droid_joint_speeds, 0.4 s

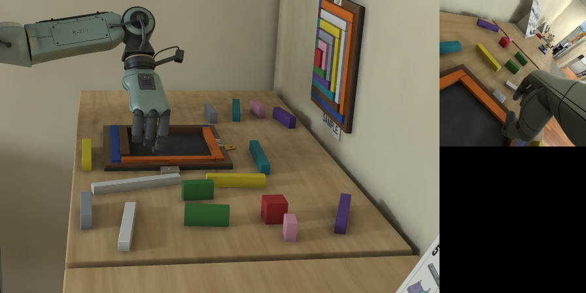R joints -60 -9 107 -35 -101 87, 334 219 38, -7 -2 -100, 83 -55 -5, 17, tips 22 31 129, 23 81 131, 8 52 89, -13 48 80. Torso joints 767. Base. Camera 1295 -821 542, -57 75 -33, 79 61 5

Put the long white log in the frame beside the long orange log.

[0.59, -0.14, 0.06, -0.06, 0.41, -0.68, 0.85, 0.000, 0.000, 0.000, 0.000, 0.000, 0.000, 0.000, 0.000, 0.000, 0.000, 0.000, 0.000, 0.000, 0.000, 0.000, 0.000]
